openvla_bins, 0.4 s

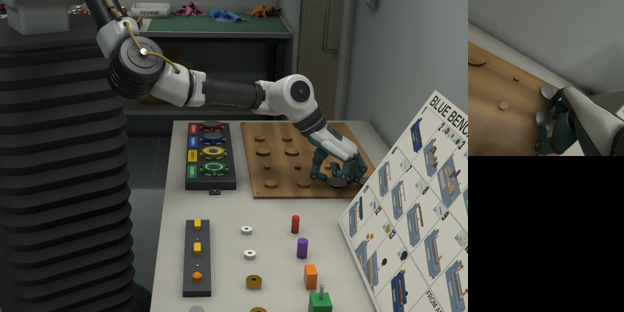R 218 59 1261, -2 92 39, 98 9 -18, 24, tips 16 20 107, 17 74 108, 6 43 74, -10 41 66, -21 39 60. Base. Camera 551, 2 -92 -39

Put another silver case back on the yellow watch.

128 128 128 128 125 127 59 128 126 127 128 127 127 128 128 126 128 128 127 128 128 126 128 128 128
